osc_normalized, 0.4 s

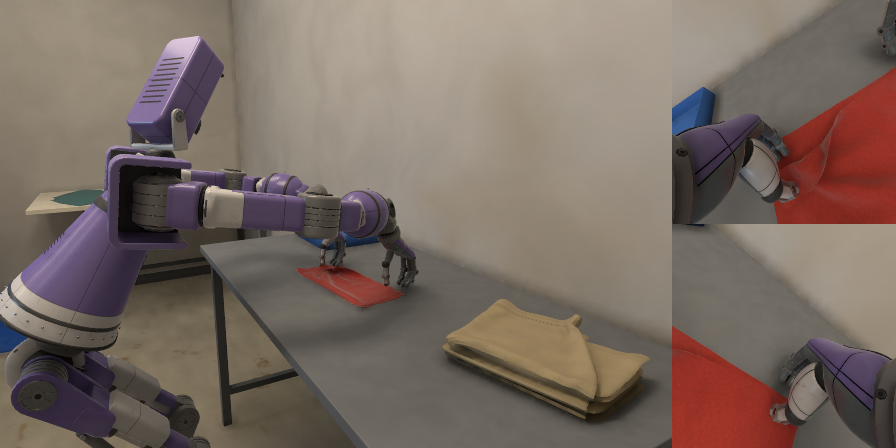R 689 -119 829, -18 -2 -98, 98 9 -18, 35, tips 15 22 124, 21 72 125, 4 72 125, -12 73 121. L 607 127 830, -27 -4 -96, -95 -16 28, 40, tips 15 -19 124, 21 -74 126, 4 -75 125, -13 -75 122. Base. Camera -15 -1122 1273, 45 87 -22, 89 -46 -1

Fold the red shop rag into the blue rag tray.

[0.014, 0.001, 0.001, 0.007, -0.049, 0.001, 0.26, 0.000, 0.000, 0.000, 0.000, 0.000, 0.000, 0.000, 0.000, 0.000, 0.000, 0.000, 0.000, 0.012, 0.004, 0.010, 0.002, -0.044, 0.001, 0.17, 0.000, 0.000, 0.000, 0.000, 0.000, 0.000, 0.000, 0.000, 0.000, 0.000, 0.000, 0.000, 0.000, 0.000, 0.000]
